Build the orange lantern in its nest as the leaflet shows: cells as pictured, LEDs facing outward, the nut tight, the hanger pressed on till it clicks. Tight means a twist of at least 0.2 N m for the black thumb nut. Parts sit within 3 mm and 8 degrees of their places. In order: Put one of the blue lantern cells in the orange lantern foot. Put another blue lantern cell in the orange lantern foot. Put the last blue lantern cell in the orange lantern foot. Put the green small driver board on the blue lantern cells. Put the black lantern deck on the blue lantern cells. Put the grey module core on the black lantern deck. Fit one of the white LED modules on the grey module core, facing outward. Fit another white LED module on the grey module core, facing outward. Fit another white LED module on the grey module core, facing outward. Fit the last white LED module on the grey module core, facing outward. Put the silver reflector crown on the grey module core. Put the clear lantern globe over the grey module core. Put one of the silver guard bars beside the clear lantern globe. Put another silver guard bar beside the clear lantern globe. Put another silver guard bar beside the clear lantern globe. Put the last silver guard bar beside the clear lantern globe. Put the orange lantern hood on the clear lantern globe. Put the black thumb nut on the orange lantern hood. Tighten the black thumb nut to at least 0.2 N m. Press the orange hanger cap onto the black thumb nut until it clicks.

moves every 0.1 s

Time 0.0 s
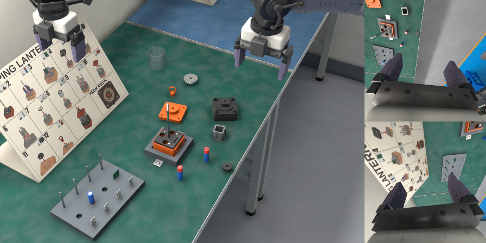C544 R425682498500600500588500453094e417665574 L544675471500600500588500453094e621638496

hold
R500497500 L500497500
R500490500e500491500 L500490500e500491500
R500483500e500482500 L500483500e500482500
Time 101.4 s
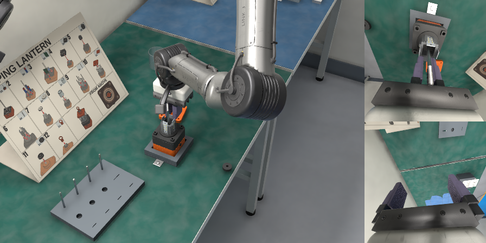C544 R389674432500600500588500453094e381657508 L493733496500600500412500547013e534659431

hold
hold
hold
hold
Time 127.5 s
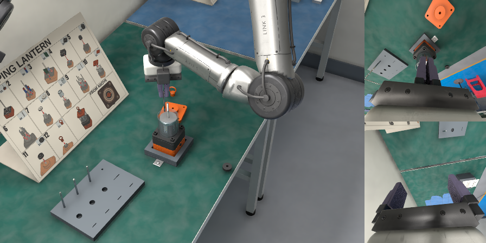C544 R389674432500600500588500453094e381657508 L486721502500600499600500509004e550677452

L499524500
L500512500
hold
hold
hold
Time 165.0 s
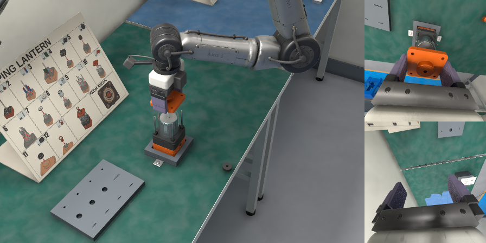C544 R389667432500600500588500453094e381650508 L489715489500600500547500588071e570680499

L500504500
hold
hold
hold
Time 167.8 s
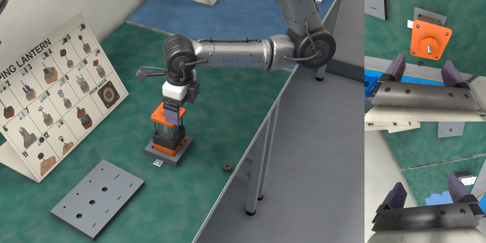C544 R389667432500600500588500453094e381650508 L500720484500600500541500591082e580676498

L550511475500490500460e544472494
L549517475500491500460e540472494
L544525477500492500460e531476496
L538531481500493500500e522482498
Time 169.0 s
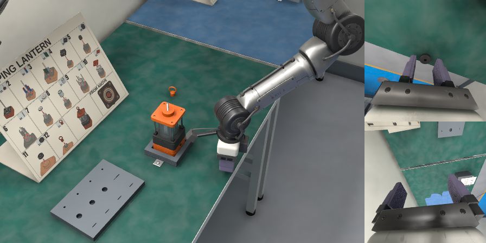C544 R389667432500600500588500453094e381650508 L529755469500600500523500597040e594667498

hold
hold
L501506500
L501512500
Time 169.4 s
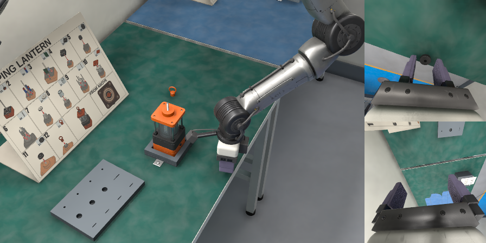C544 R389667432500600500588500453094e381650508 L530756469500600500523500597040e593667498

L500514500
L499512500
L500508500
hold
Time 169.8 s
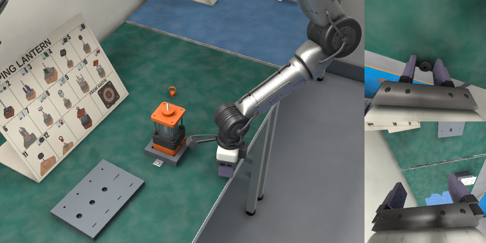C544 R389667432500600500588500453094e381650508 L530761469500600500523500597040e591669498

hold
L500499500499500500478
hold
hold
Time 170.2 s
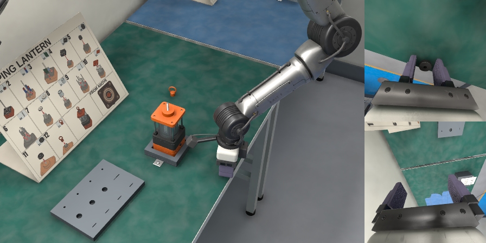C544 R389667432500600500588500453094e381650508 L530761469500600499523501597040e591669499

hold
hold
hold
hold
hold
hold
L500500500500500500504
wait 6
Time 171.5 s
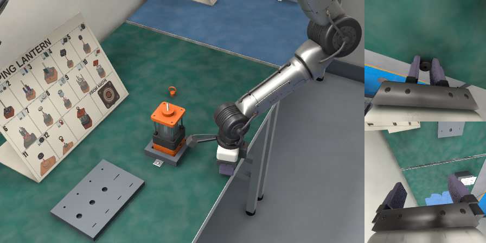C544 R389667432500600500588500453094e381650508 L530761469500600499523501597025e591669499

L500492500
L500481500
L501467500e515488495
L499457500e518485493
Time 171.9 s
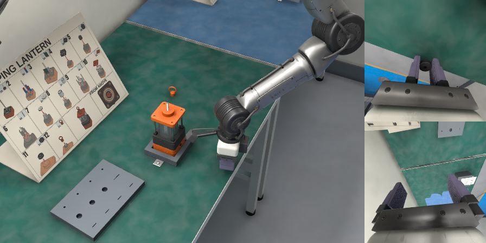C544 R389667432500600500588500453094e381650508 L530753469500600499523501597025e595667498

L494450503e515486494
L488448506e510491497
L478451511e499501500
L470456516e488510503
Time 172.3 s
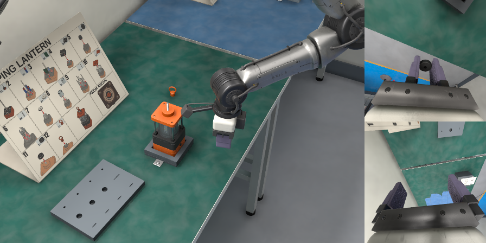C544 R389667432500600500588500453094e381650508 L525732471500600499523501597025e599663497

L461462520e476519506
L456468522e467525509
L453473524501500500500e459529510
L452477525e454529511
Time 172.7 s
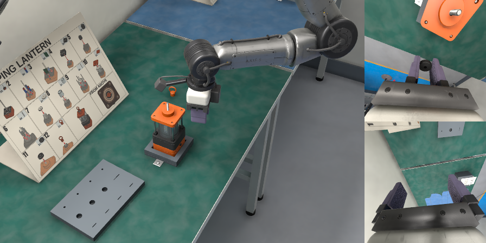C544 R389667432500600500588500453094e381650508 L508718480500600500523500597025e587672500

L454482523e453525511
L459487520e455520517
L471495514e467513520
L484502509e481507518
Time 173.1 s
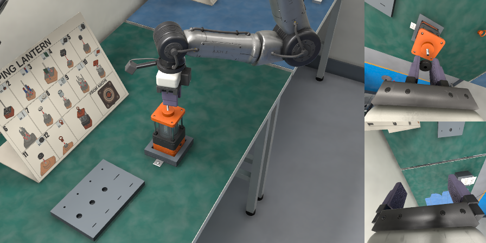C544 R389667432500600500588500453094e381650508 L491713488500600500523500597025e570681506

L495504504
hold
hold
L500500500
L500501500
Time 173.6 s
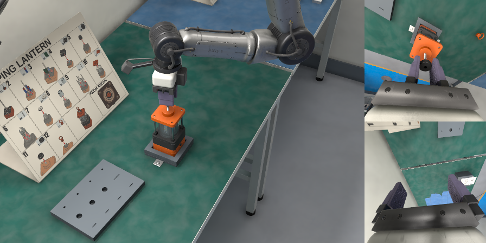C544 R389667432500600500588500453094e381650508 L490714489500600500523500597025e568681509

L500503500
L500505500
L500507500
L500507499
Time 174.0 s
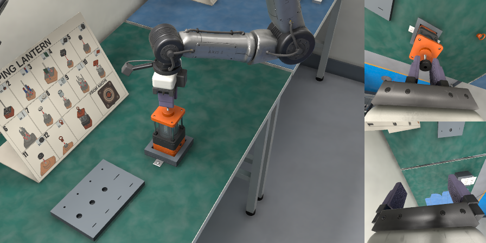C544 R389667432500600500588500453094e381650508 L489716489500600500523500597025e568681509

hold
L500502500
hold
hold
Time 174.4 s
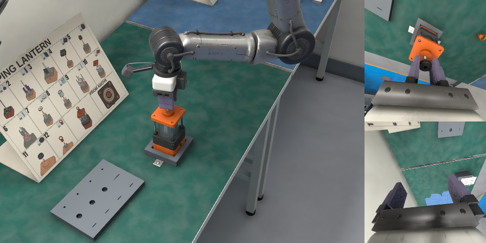C544 R389667432500600500588500453094e381650508 L489717489500600500523500597025e568681509

hold
L500504500
L500509500
L500511500
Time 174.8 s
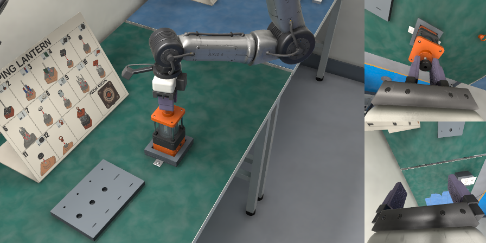C544 R389667432500600500588500453094e381650508 L489718489500600500523500597025e568681509

L500510500
L500506500
hold
hold
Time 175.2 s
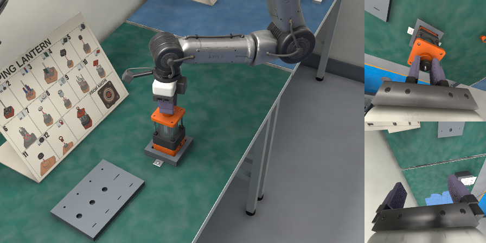C544 R389667432500600500588500453094e381650508 L489721489500600500523500597025e568681510

hold
L501502500500511500500
L501502500500524500500e505499476
L501502500500538500500
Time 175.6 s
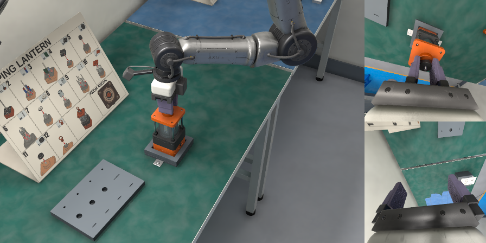C544 R389667432500600500588500453094e381650508 L489721489500600500538500593025e569681505

L500502500500549499500e505495454
L500501500500555499500
L501502500500556500500
L501501501500556500500e499491454
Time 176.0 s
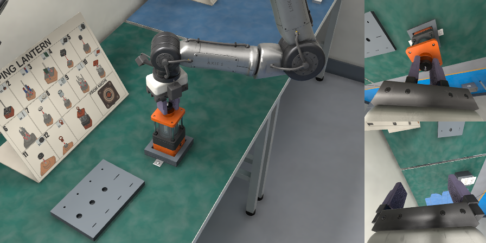C544 R389667432500600500588500453094e381650508 L489721489500600500585500552025e571678487

L501501501500556500500
L501501500500556499500
L501501500500555499500
L501501500500555499500e490487462
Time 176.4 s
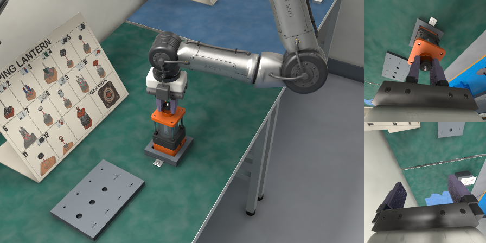C544 R389667432500600500588500453094e381650508 L489721489499600499594500467025e569674471

L502501500500556499500
L502501500500556499500
L502501500500555499500
L501501500500555499500e484485469
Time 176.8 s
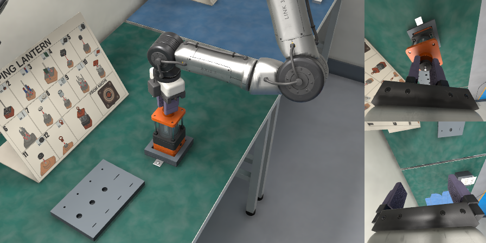C544 R389667432500600500588500453094e381650508 L489721489499600500551500414025e565669457

L501501500500556499500
L501501500500556499500
L502501500499555499500
L502501500499555499500e478483473
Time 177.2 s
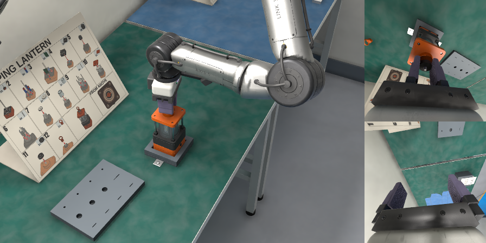C544 R389667432500600500588500453094e381650508 L489721489499600500475500403025e558662445

L501501499500556499500
L501501499500555499500
L501501499500555500500
L501501500500555500500e471479478
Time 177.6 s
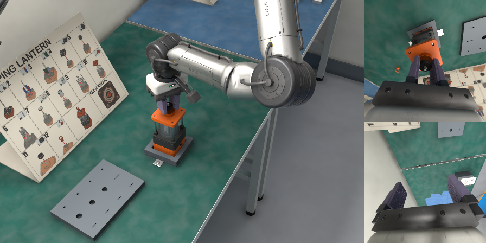C544 R389667432500600500588500453094e381650508 L489721489499600500409500458025e548655435

L501501499500556499500
L500501499500555499500
L500501499500555499500
L501501499499555500500e480487492
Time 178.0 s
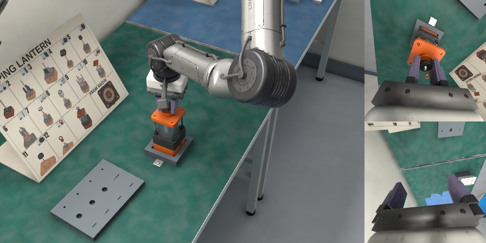C544 R389667432500600500588500453094e381650508 L489721489500600500407500536025e535646427

L501501499499555500500e494496498
L501501500500555499500e500500500
L501501500500554499500e498500499
L501501500500545499500e500501500
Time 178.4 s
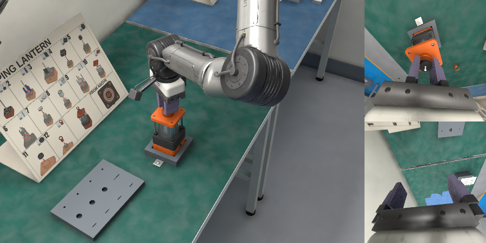C544 R389667432500600500588500453094e381650508 L489721489500600500459500591025e533645426

L501501500500533500500e499500500
L501501500500518500500
hold
hold
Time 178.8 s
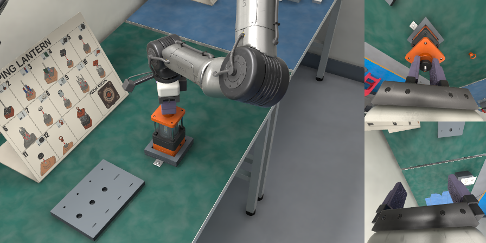C544 R389667432500600500588500453094e381650508 L489721489500600500489500599025e532644426

L500501500500500500510
L500501500500499500509
hold
hold
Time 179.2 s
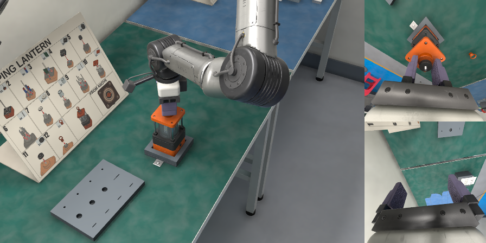C544 R389667432500600500588500453094e381650508 L490722489500600500488500599035e532644426

L499499500500498500500
L500499500500489500500
L500500501500477500500
L501501501500462500500
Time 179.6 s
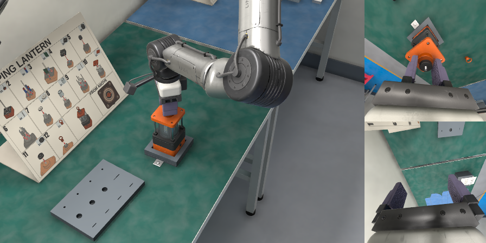C544 R389667432500600500588500453094e381650508 L489721489500600500473500596034e535646427

L500500501500451500500
L500500500500445500500
L500500500500445500500
L500501500499445500500
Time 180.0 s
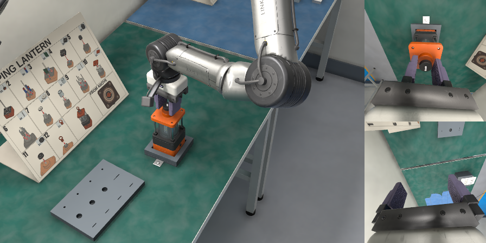C544 R389667432500600500588500453094e381650508 L489721489500600500415500553034e547655435

L500500500499444500500
L500500500500444500500
L500500500500444501500
L500501500499445501500
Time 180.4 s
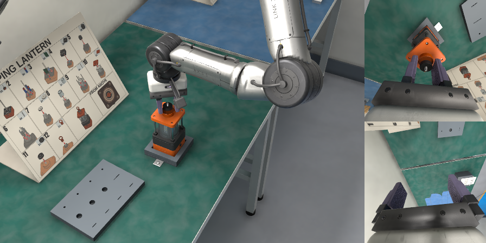C544 R389667432500600500588500453094e381650508 L489721489500600501401500485034e557662445

L500500500500445500500
L500500500500444500500
L500500500500444500500
L500501501500445500500
